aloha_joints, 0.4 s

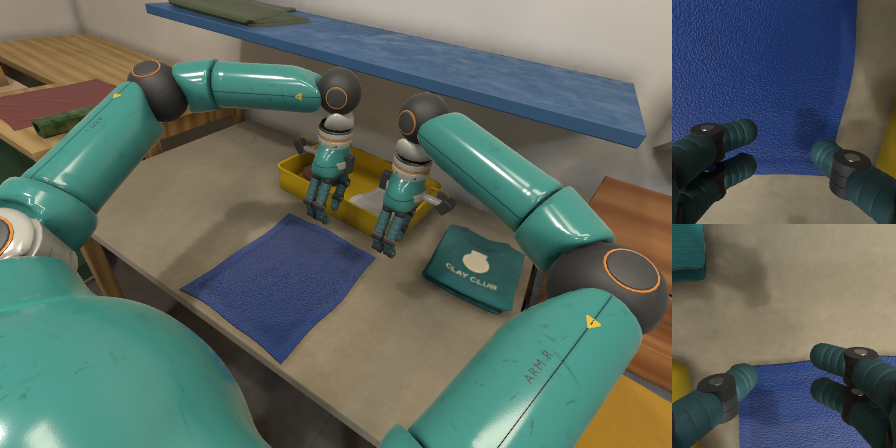R joints 132 52 -74 89 105 -100 -112, 536 -75 929, 0 -1 -100, -100 2 0, 31, tips 0 -25 146, 12 24 146, -12 24 147. L joints 136 53 -81 88 -71 95 65, 538 73 928, 0 -1 -100, 100 -1 0, 32, tips 0 25 145, 12 -24 147, -12 -24 147. Torso joints 314. Base. Camera 58 -217 1342, 68 38 -62, 55 -83 10
[2.378, 0.928, -1.416, 1.535, -1.236, 1.651, 1.129, 0.25, 0.000, 0.025, 0.145, 0.012, -0.024, 0.147, -0.012, -0.024, 0.147, 2.298, 0.914, -1.287, 1.547, 1.831, -1.738, -1.947, 0.25, 0.000, -0.025, 0.146, 0.012, 0.024, 0.146, -0.012, 0.024, 0.147, 0.314, 0.000, 0.000, 0.000]

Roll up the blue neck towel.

[2.378, 0.927, -1.416, 1.534, -1.236, 1.651, 1.129, 0.25, 0.000, 0.025, 0.146, 0.012, -0.024, 0.147, -0.012, -0.024, 0.147, 2.297, 0.916, -1.287, 1.548, 1.831, -1.738, -1.948, 0.25, 0.000, -0.025, 0.146, 0.012, 0.024, 0.146, -0.012, 0.024, 0.147, 0.314, 0.002, 0.060, 0.001]
